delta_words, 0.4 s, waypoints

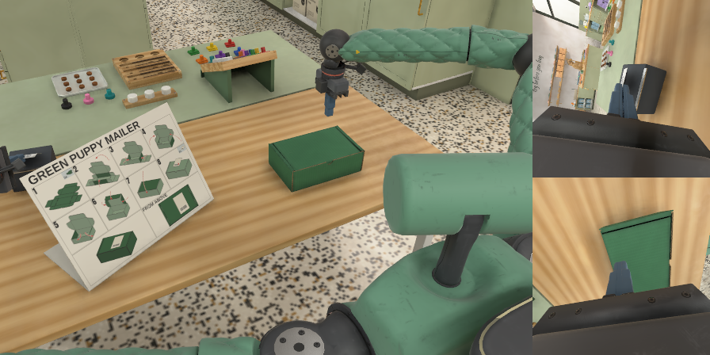R 193 747 1254, 0 100 0, 43 0 -91, 0. L -666 775 1045, 7 34 94, 11 93 -34, 0. Base. Camera 910, 0 62 78, 100 0 0

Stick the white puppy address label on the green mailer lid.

R right 1 tipaway 0 open 1 L right 4 up 43 near 8 tipaway 1 open 1 B500500500
